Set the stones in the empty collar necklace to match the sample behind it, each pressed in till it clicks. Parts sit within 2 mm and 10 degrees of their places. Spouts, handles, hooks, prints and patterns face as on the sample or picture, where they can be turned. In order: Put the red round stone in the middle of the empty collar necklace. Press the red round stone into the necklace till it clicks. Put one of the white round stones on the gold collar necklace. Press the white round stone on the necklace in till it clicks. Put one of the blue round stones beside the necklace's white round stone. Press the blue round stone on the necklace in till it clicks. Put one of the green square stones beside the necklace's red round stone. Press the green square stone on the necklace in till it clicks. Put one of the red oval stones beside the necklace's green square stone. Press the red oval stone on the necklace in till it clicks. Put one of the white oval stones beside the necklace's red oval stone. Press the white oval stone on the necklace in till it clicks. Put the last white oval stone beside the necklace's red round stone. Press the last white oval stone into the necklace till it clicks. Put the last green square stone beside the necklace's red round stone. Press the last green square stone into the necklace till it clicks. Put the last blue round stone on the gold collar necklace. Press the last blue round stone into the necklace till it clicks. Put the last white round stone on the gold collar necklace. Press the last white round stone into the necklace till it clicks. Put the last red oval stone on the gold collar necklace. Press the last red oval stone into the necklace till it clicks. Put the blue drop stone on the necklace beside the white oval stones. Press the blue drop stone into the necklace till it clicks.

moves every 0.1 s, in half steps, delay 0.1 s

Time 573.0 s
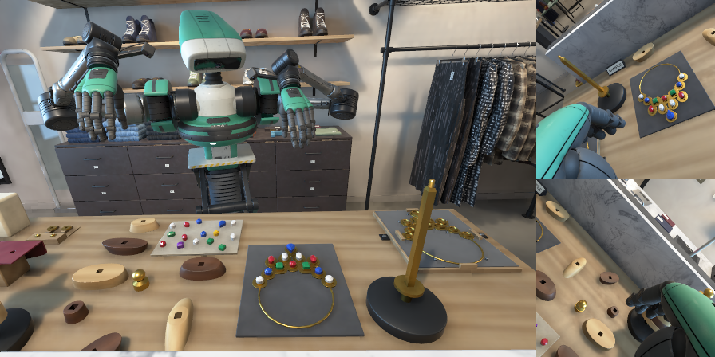C523 R411528399500600499521499402096t515488623i521606624m504606625r487607622l472604602e339524455 L515545428500600500478500598096t515512623i521394624m504394625r487393622l472396602e570532501

hold
B499502496
B498505485
B495511470
B493517455
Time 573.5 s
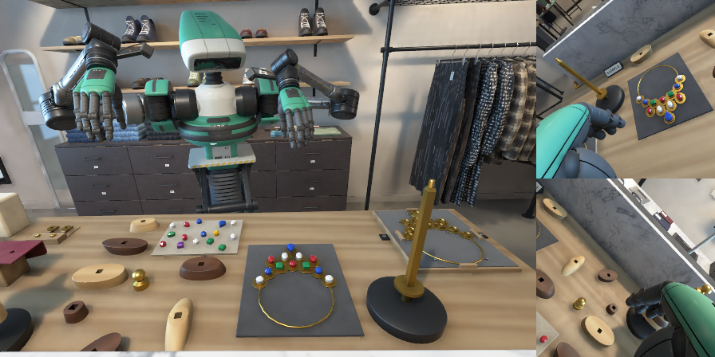C523 R409529400500600499518499402096t515488623i521606624m504606625r487607622l472604602e339524457 L513545427500600500480500598096t515512623i521394624m504394625r487393622l472396602e570532500

B491522443
B490526433
B489529426
B489530422
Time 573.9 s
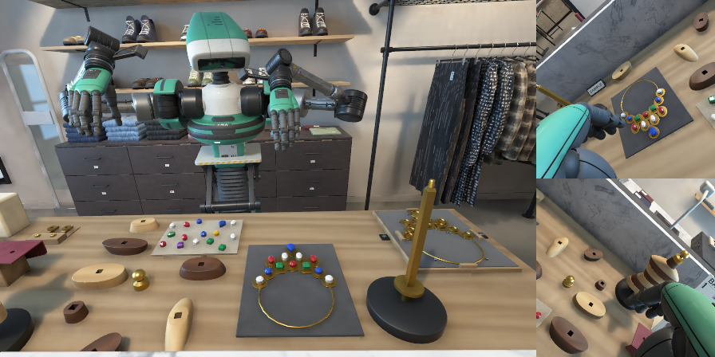C523 R397528414500600499502499400096t515488623i521606624m504606625r487607622l472604602e337524478 L504545422500600500497500600096t515512623i521394624m504394625r487393622l472396602e572532486

B489529422
B489528426
B490526432
R500500500 B491522442
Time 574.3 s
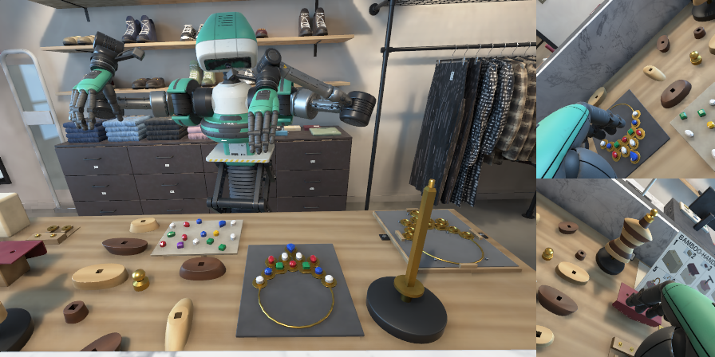C523 R385528433500600499481499402096t515488623i521606624m504606625r487607622l472604602e340524509 L491545419500600500518500598096t515512623i521394624m504394625r487393622l472396602e571532466

B493517454
B495512468
B497506483
hold
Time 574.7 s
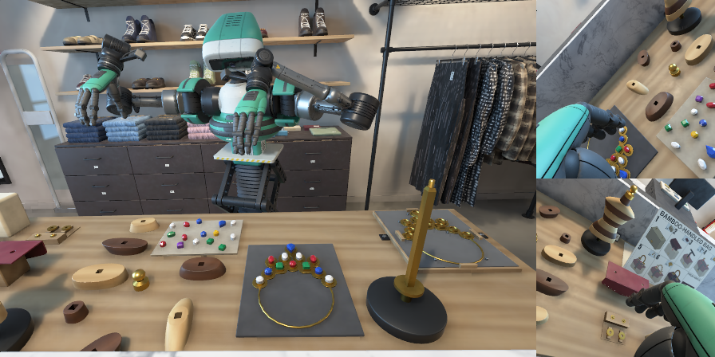C523 R380528445500600499469499405096t515488623i521606624m504606625r487607622l472604602e346524529 L484545418500600500530500595096t515512623i521394624m504394625r487393622l472396602e568532454

hold
hold
hold
hold
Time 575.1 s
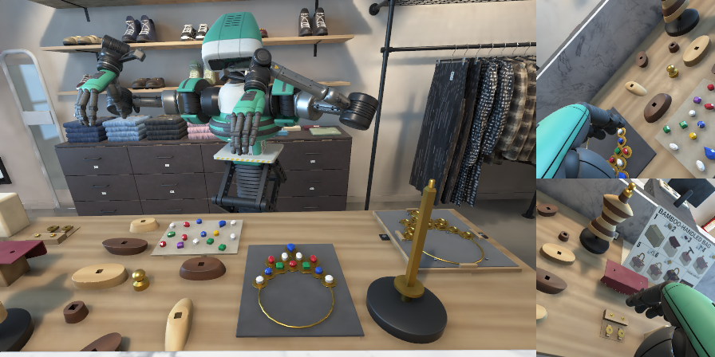C523 R379529445500600499469499405096t515488623i521606624m504606625r487607622l472604602e346524530 L483545418500600500530500595096t515512623i521394624m504394625r487393622l472396602e568532453

hold
Li499500500m500510500r500504501
Li497500500m500534493r500524499l501512505
Li495500500m501555471r501558481l504543504
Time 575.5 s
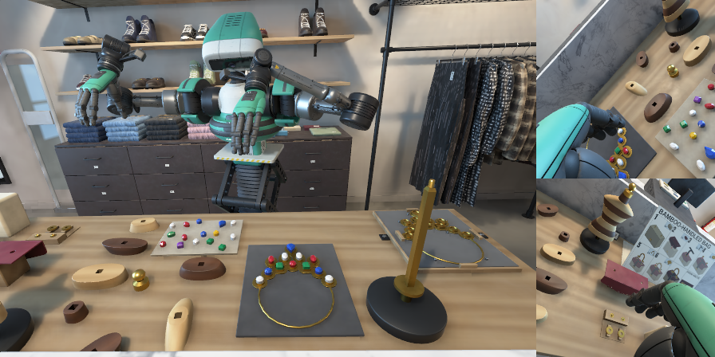C523 R379529445500600499469499405096t515488623i521606624m504606625r487607622l472604602e346524530 L483545418500600500530500595096t515512623i521394624m504399625r488395622l472396602e568532453

Li495500500m502550457r502560455l507563481
Lm502529461r503540449l506551455
Lm501509478l503524457
Ll500502476
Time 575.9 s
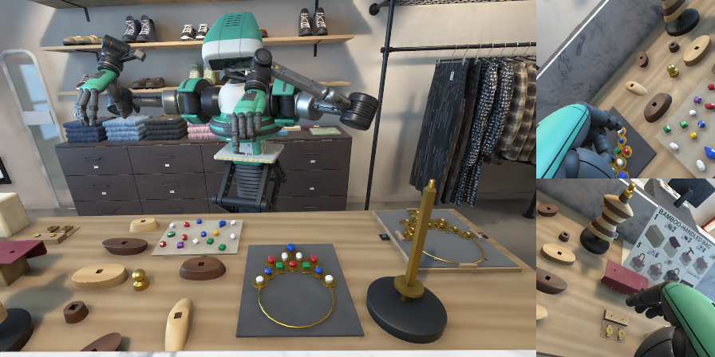C523 R380529445500600499469499405096t515488623i521606624m504606625r487607622l472604602e346524530 L484545418500600500530500595072t515512623i515395624m506456582r490460576l479462576e568532453

Lm500500494l500500494
Lr500499496l500500496
hold
Lr500500498
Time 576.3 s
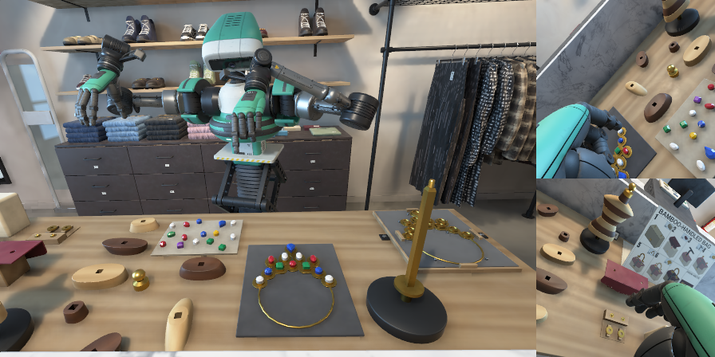C523 R379529445500600499469499405096t515488623i521606624m504606625r487607622l472604602e346524530 L483545418500600500530500595072t515512623i515395624m506456575r490460568l478462561e568532453

hold
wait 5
R496500502 L500502498500502500500t500498501i500508502
R492500505500502500500 L498504496500504500500t500493502i500513502
R487500507500504500500 L497506494500508500500t500488501i500516501
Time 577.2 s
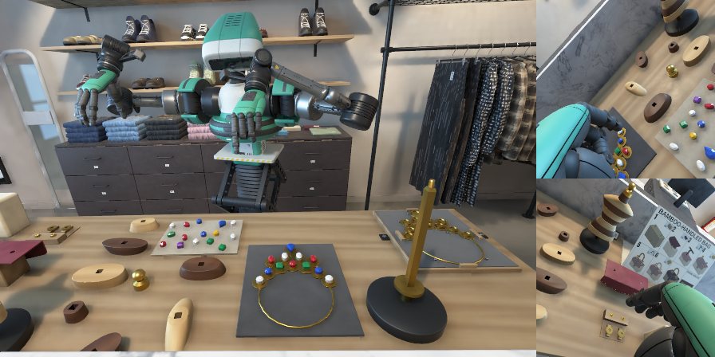C523 R379529446500600499469499405096t515488623i521606624m504606625r487607622l472604602e346524530 L483546418500600500531500595069t515512623i515399625m506456574r490460567l478461560e568532453

R481498510500506500500 L495510490500512500500t500487501i500512500
R473498512500508500500 L495516486500514500500t500490500i500511500
R469500515500510500500 L495520484500518500500i500512500
R465500517500510500500 L495524484500520500500t500497498i500512500
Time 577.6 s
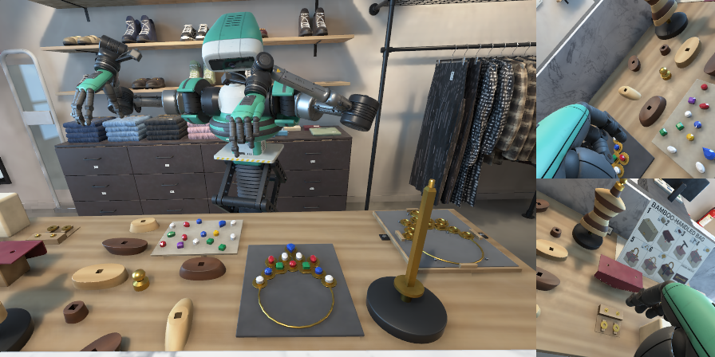C523 R375528448500600499464499407096t515488623i521606624m504606625r487607622l472604602e345525533 L482548416500600500539500592046t515497626i515415626m506456574r490460567l478461560e569533454

R465500517500510500500 L493528485500520502500t500492499i500511500
R465498517500510500500 L492534483500520502500t500489500i500512500
R467498515500510500500 L492538483500520500500t500488500i500505500
R467498515500510500500 L492542483500518500500t500489500i500506500
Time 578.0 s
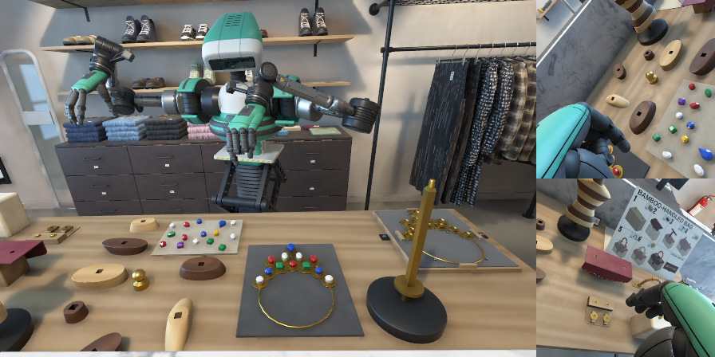C523 R368529451500600499458499409096t515488623i521606624m504606625r487607622l472604602e345525538 L481555412500600500552500586030t515488624i515430626m506456574r490460567l478461560e570536455

R467500517500510500500 L492544483498518500500t500490500
R465500517500510502500 L494546482498520502500t500490500
R465500517500510502500 L495546484500520502500t500495499i500508498r500500499l501499499
R465500517500510500500 L492544483500520500500t500499500i500501500l501500500
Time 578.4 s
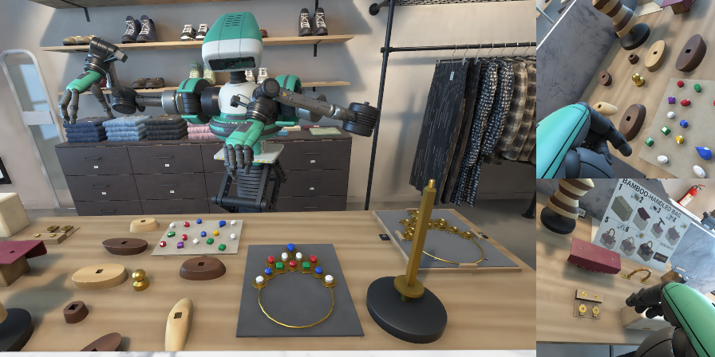C523 R361529454500600499451499413096t515488623i521606624m504606625r487607622l472604602e344525543 L480564409500600500563500578016t515476624i515434626m506456574r490460567l478461560e571539457

R467500517500510500500 L492540483500518500500t500499500
R467500515500510500500 L492534483500520500500t501492499i501506499m500500499r500499499l500500499
R465498515500510500500 L493532485500520502500t500499500i499498500m500500501r500499500l500499500
R465498517500510500500 L492526483498518502500t499499500m500500501l500499500
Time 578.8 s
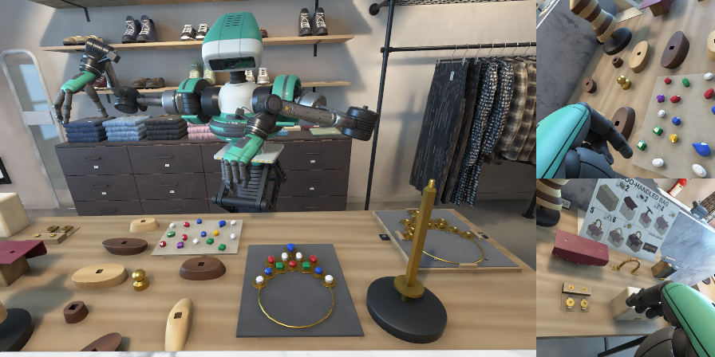C523 R354529458500600499445499416096t515488623i521606624m504606625r487607622l472604602e344525548 L478572405500600500573499568009t516472624i516438625m506456574r490460565l479461559e571542457

R467498517500510500500 L495522484498516500500t499502501m500500501r500500501l500500501
R471500515500510500500 L495516488500514500500i500498500
R475500512500508500500 L497514492500510500500
R483500508 L498510496500506500500
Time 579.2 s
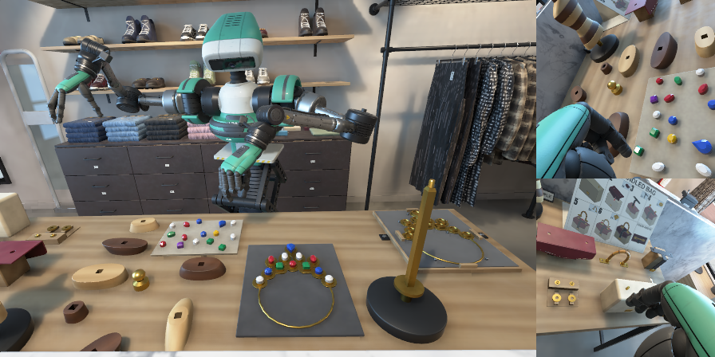C523 R347529461500600499440499420096t515488623i521606624m504606625r487607622l472604602e345525551 L477576402500600500580500560013t515473625i515434625m506456575r490460566l479461560e569544456

R490498505502502500500 L500506498
R496500502
R498500500500502502500
R500500500
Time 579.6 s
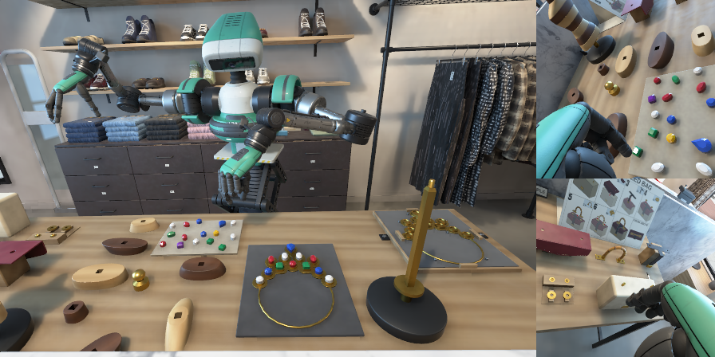C523 R345529462500600500438500421096t515488623i521606624m504606625r487607622l472604602e345525552 L477578402500600500581500558013t515473625i515434625m506456575r490460566l479461560e569544456

R502498500500500500500
hold
R500500500
L498498500
L492498499
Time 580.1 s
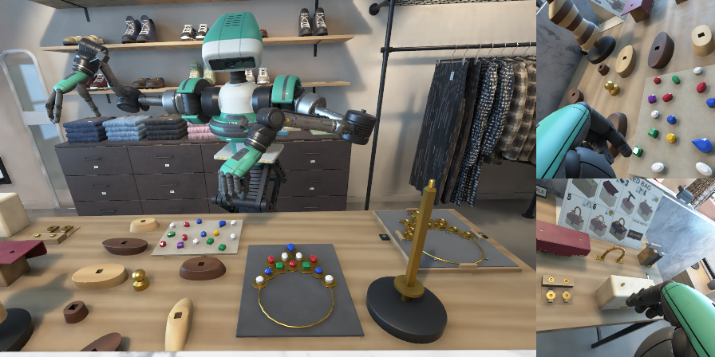C523 R345529462500600500438500421096t515488623i521606624m504606625r487607622l472604602e345525552 L477578402500600500581500558013t515473625i515434625m506456575r490460566l479461560e569544456

L482498496500498500500
L463500491500494500500e472502478
L445500489500490500500
L426500484500486500500
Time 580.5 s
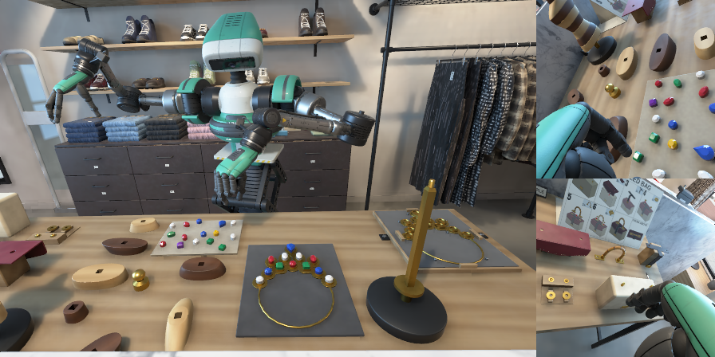C523 R346529462500600500438500421096t515488623i521606624m504606625r487607622l472604602e345525552 L473578401500600500580500560013t515473625i515434625m506456575r490460566l479461560e566545454

L414500481500486500500
L408500480500484500500
L408502480498484500500
L408514480498484500500
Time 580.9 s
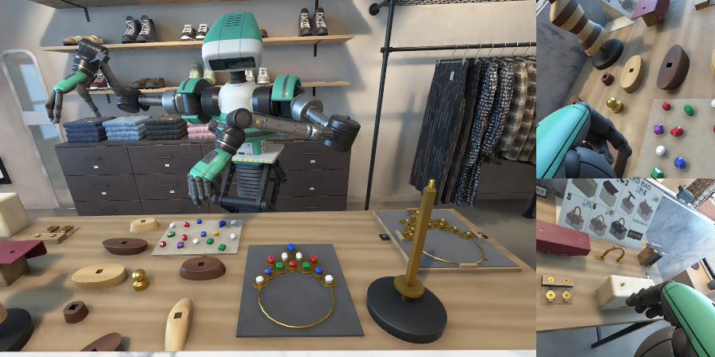C523 R345529462500600500438500421096t515488623i521606624m504606625r487607622l472604602e345525552 L457578397500600501574499567013t515473625i515434625m506456575r490460566l479461560e551547446

L408530480498484500500
L410550480498484500500e415512487
L418564481498486500500
L434566486498488502500
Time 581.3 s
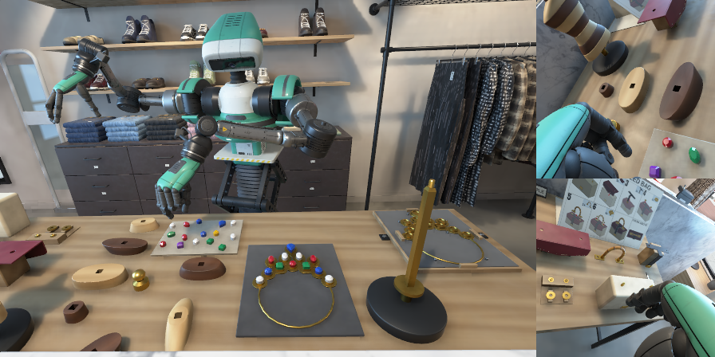C523 R345529462500600500438500421096t515488623i521606624m504606625r487607622l472604602e345525552 L438584393500600501566499575013t515473625i515434625m506456575r490460566l479461560e533549441

L453560490498492502500
L473544492498494502500
L488528497
hold
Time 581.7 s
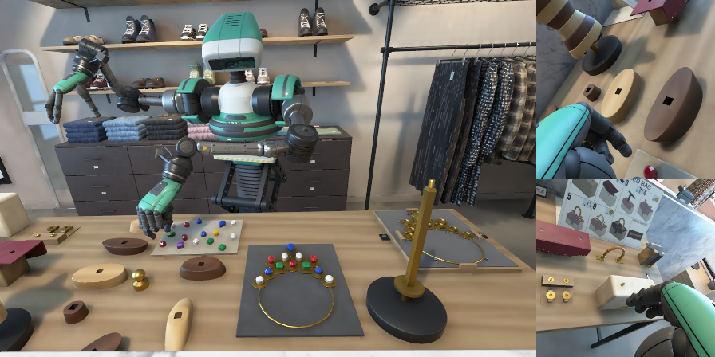C523 R345529462500600500438500421096t515488623i521606624m504606625r487607622l472604602e345525552 L428595391500600500561500579013t515473625i515434625m506456575r490460566l479461560e522553442

L500504500500500500500
hold
hold
L502508502
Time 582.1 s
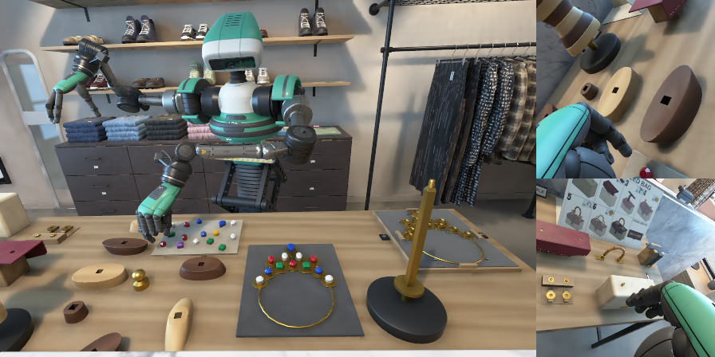C523 R345529462500600500438500421096t515488623i521606624m504606625r487607622l472604602e345525552 L427597391500600500561500579013t515473625i515434625m506456575r490460566l479461560e521554442

L504518504
L504528504
L502528504
L500524502
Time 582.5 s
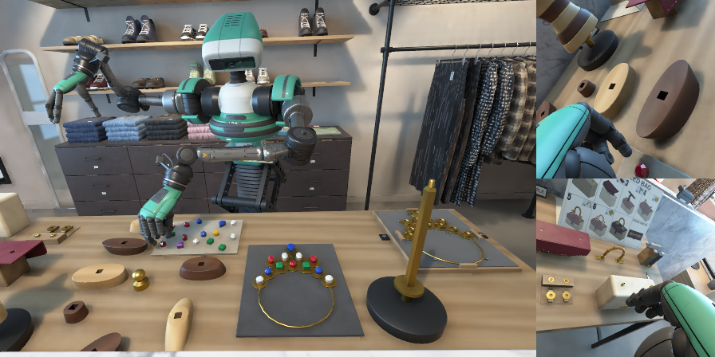C523 R345529462500600500438500421096t515488623i521606624m504606625r487607622l472604602e345525552 L428600391500600500561500579013t515473625i515434625m506456575r490460566l479461560e522555442

L500520500
L500514500
L502514500
R500500498 L502516500
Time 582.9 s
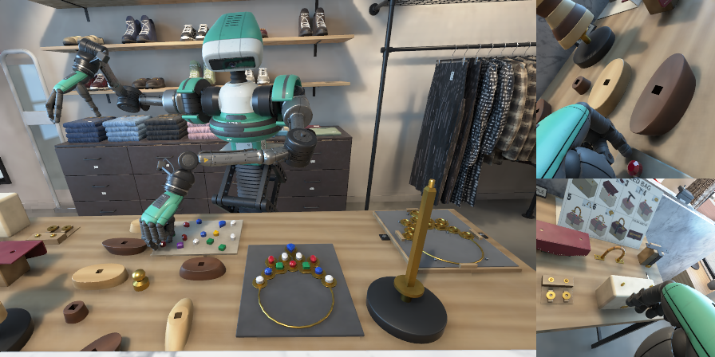C523 R345528462500600499438499421096t515488623i521606624m504606625r487607622l472604602e345525552 L427603391500600500561500579013t514473625i515434625m506456575r490460566l479461560e521556443

Lt501500500
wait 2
L502506500t502500500
L502498500
L500498502i499499500
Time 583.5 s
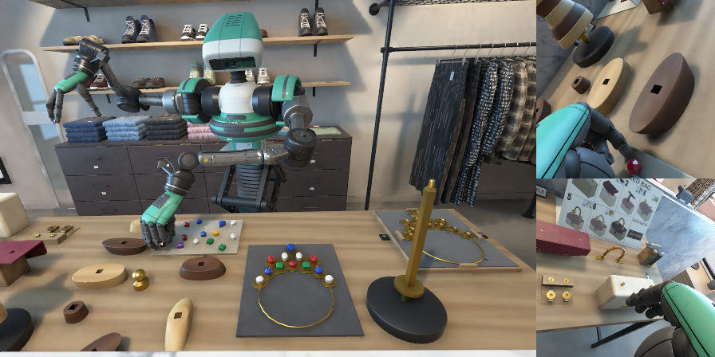C523 R346529462500600500438500421096t515488623i521606624m504606625r487607622l472604602e345525552 L428603392500600500561500579012t515472624i515434625m506456575r490460566l479461560e521556443

hold
L500500502t499500500
L502502502
Lt499496500i500504500
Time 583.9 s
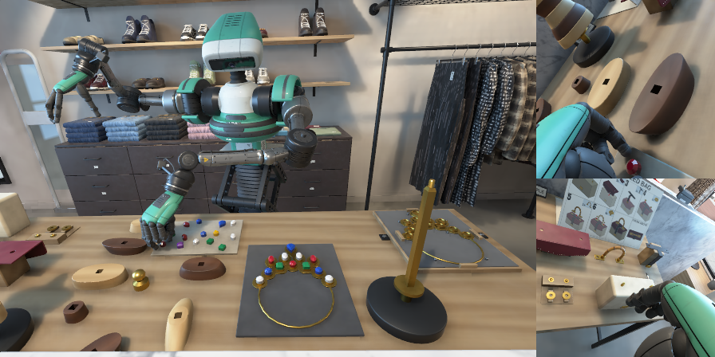C523 R345528462500600500438500421096t515488623i521606624m504606625r487607622l472604602e345525552 L428603392500600500561500579013t516473624i515434625m506456575r490460566l479461560e522557443

L500502500
Lt499496500
Lt500496500i501505500
Lt500496500i501505500
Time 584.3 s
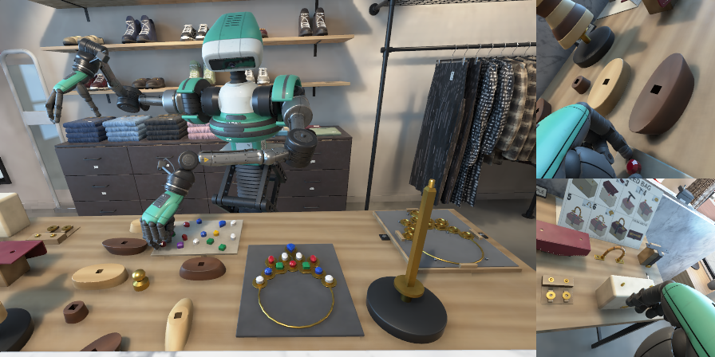C523 R345529462500600500438500421096t515488623i521606624m504606625r487607622l472604602e345525552 L428603392500600500561500579008t515470624i515437625m506456575r490460566l479461560e522557443

Lt500495500i501505500
Lt500495500i500505500
Lt500497499i500503499m500500499
Lt501493497i501507497m500500497r500500498l500500498
Lt501492497r500500497l501500497
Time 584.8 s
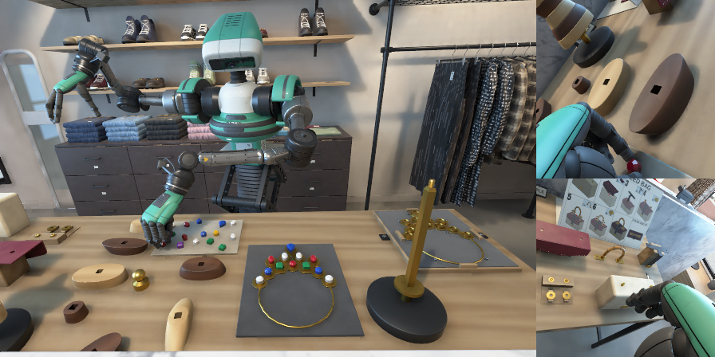C523 R345529462500600500438500421096t515488623i521606624m504606625r487607622l472604602e345525552 L428603392500600500561500579005t515468625i515440626m506456575r490460566l479461560e522556443

Lt501491498i501507498m500500497
Lm500500497r500500497l501500497
Lm500500497r500500497
hold
